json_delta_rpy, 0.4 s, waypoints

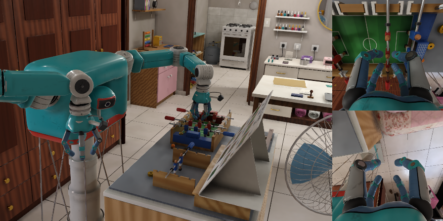R 273 -364 205, 1 0 -100, -81 -59 -1, 44, tips 0 -29 123, 29 0 123, 0 29 123, -29 0 123. L 433 325 123, -1 1 -100, 72 -70 -1, 29, tips 0 21 123, 22 0 123, 0 -21 123, -22 0 123. Base. Camera 852 -1131 675, -36 87 -33, 92 39 4

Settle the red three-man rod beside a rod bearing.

{"right": {"position": {"x": -0.8, "y": 0.1, "z": -21.8}, "rotation": {"roll": -0.1, "pitch": -0.3, "yaw": 8.2}, "thumb": {"thumb_x": 0.0, "thumb_y": -0.2, "thumb_z": -0.1}, "index": {"index_x": -0.1, "index_y": 0.0, "index_z": 0.1}, "middle": {"middle_x": 0.0, "middle_y": -0.1, "middle_z": 0.0}, "ring": {"ring_x": -0.5, "ring_y": 0.0, "ring_z": 0.1}}, "left": {"position": {"x": 0.0, "y": 0.0, "z": 0.1}, "grip": 0.24, "thumb": {"thumb_x": 0.0, "thumb_y": 0.2, "thumb_z": 0.1}, "index": {"index_x": -0.5, "index_y": 0.0, "index_z": -0.1}, "middle": {"middle_x": 0.0, "middle_y": 0.1, "middle_z": -0.3}, "ring": {"ring_x": -0.2, "ring_y": 0.0, "ring_z": -0.3}}, "base": {"forward": 0.1, "left": 0.0, "turn_left": 0.0}}
